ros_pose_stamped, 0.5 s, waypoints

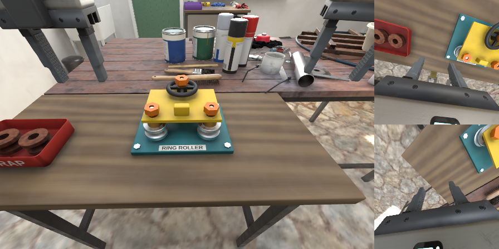R 387 -258 987, 1 0 -100, 43 90 0, 60. L 378 186 981, 0 -1 -100, 4 -100 1, 60. Base. Head 0 43. Camera 123 0 1099, 73 0 -68, 0 -100 0
right_pose: {position: {x: 0.3868, y: -0.2581, z: 0.9867}, orientation: {x: 0.222, y: 0.975, z: -0.001, w: 0.003}}
right_gripper: {position: 0.0595}
left_pose: {position: {x: 0.3785, y: 0.1860, z: 0.9810}, orientation: {x: 1.000, y: 0.021, z: 0.002, w: 0.003}}
left_gripper: {position: 0.0596}
base: {forward: 0.0000, left: 0.0000, turn_left: 0.000}
head: {pan: -0.001, tilt: 0.752}

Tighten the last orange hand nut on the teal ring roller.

right_pose: {position: {x: 0.3871, y: -0.2581, z: 0.9864}, orientation: {x: 0.222, y: 0.975, z: -0.001, w: 0.003}}
left_pose: {position: {x: 0.3775, y: 0.2009, z: 0.9870}, orientation: {x: 1.000, y: 0.021, z: 0.001, w: 0.000}}
